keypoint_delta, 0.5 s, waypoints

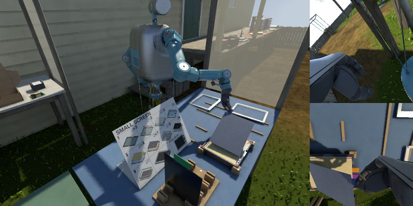R 436 525 792, 10 38 -92, 12 91 39, 0, tips 16 43 124, 20 53 124, 5 51 125. L -60 819 1617, 0 100 0, -96 0 -26, 40, tips 15 -19 125, 21 -75 125, 4 -75 126. Base. Camera 1552, -2 50 87, 100 4 0

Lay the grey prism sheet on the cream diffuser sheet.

R505558498486468492486479490t504536480i500477487m500487493 L500500500496500499504500501t500500499i500500500m500500499
